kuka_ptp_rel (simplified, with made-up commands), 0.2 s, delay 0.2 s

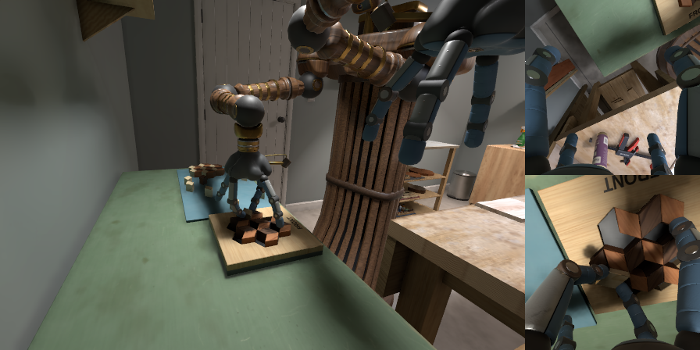R joints 13 81 -93 89 81 -86 61, 660 95 65, -1 0 -100, 96 27 -1, 24, tips 0 -22 178, 116 0 177, 0 22 178, -127 0 173. L joints -19 102 81 96 -103 -98 11, 633 529 334, 0 0 -100, 0 -100 0, 195, tips 0 110 179, 110 0 179, 0 -110 179, -110 0 179. Torso joints 298. Base. Camera 1018 635 377, -58 -76 -30, -80 59 4

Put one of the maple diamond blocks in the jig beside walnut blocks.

R: GRIP(29.9)
R: SET_thumb({thumb_x 0.0, thumb_y -1.7, thumb_z 0.4})
R: SET_middle({middle_x -0.1, middle_y 2.9, middle_z 0.6})
